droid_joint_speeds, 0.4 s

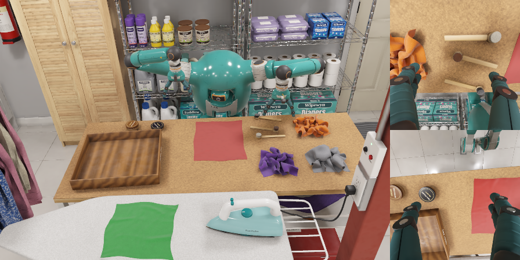R joints 155 91 -84 121 128 -104 -24, 370 -237 193, 0 0 -100, 0 100 0, 126, tips 0 -75 146, 12 74 147, -12 74 147. L joints 125 94 -70 115 -68 100 -40, 444 294 108, 0 0 -100, -3 -100 0, 126, tips 0 75 145, 12 -74 147, -12 -74 147. Torso joints 334. Base. Camera 1967 -32 1102, -81 -6 -58, -4 100 -5

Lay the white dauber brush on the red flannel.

[0.00, 0.00, 0.00, 0.00, 0.00, 0.00, 0.00, 0.00, 0.000, 0.000, 0.000, 0.000, 0.000, 0.000, 0.000, 0.000, 0.000, -0.01, -0.09, -0.02, -0.03, -0.03, -0.03, 0.49, 0.15, 0.000, -0.033, 0.000, 0.000, 0.033, 0.001, 0.000, 0.033, 0.001, 0.000, 0.000, 0.000, 0.000]
